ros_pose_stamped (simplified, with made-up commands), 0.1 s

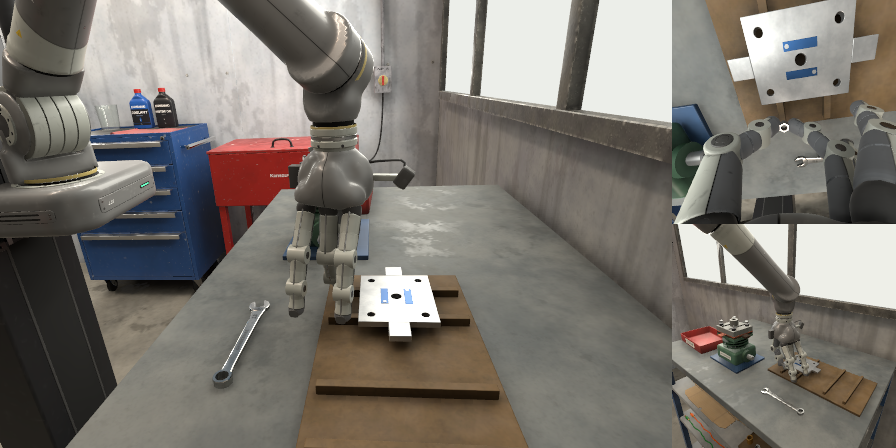R 588 -198 55, 0 0 -100, -27 -96 0, 8, tips 0 -17 175, 30 95 176, 0 14 177, -30 95 176. Camera 608 -696 308, -4 94 -35, 100 3 -5
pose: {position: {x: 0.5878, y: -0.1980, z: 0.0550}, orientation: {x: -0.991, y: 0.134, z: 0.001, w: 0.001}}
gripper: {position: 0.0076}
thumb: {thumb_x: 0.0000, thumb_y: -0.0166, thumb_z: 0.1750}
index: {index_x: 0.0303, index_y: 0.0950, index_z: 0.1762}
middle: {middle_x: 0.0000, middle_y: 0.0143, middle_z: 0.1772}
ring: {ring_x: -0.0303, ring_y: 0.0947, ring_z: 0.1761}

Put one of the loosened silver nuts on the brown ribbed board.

pose: {position: {x: 0.5879, y: -0.1980, z: 0.0529}, orientation: {x: -0.991, y: 0.133, z: 0.001, w: 0.001}}
gripper: {position: 0.0000}
thumb: {thumb_x: 0.0000, thumb_y: -0.0071, thumb_z: 0.1711}
middle: {middle_x: 0.0000, middle_y: -0.0011, middle_z: 0.1704}
ring: {ring_x: -0.0303, ring_y: 0.0943, ring_z: 0.1763}
